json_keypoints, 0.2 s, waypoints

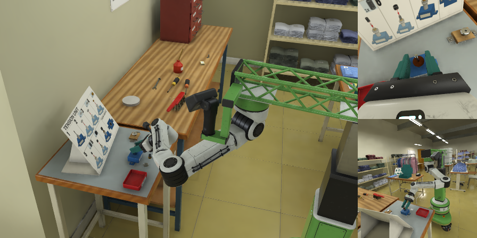R 872 0 70, 81 0 -58, 0 -100 0, 39. Base. Camera 154 1249 1171, 30 -78 -54, -93 -38 3
{"arm": {"points": [774.0, 0.2, 140.3, 871.4, 29.7, 70.3, 871.6, -28.9, 70.4]}, "base": [0.0, 0.0, 0.000]}

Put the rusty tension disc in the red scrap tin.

{"arm": {"points": [773.8, 0.2, 140.1, 871.4, 20.2, 70.3, 871.5, -19.5, 70.4]}}
